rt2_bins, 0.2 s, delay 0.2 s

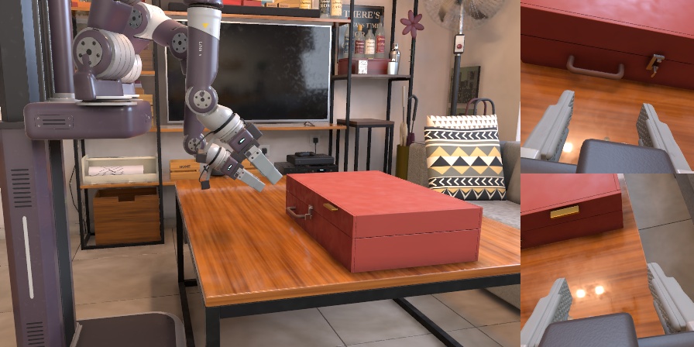R 414 -286 244, 67 1 -74, -1 -100 -1, 80. L 453 29 153, 82 0 -57, -1 -100 0, 67. Base. Camera 178 -1238 423, 22 96 -18, 98 -22 0

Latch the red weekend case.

0 128 128 128 128 128 128 38 121 144 141 128 136 127 57 128 128 128
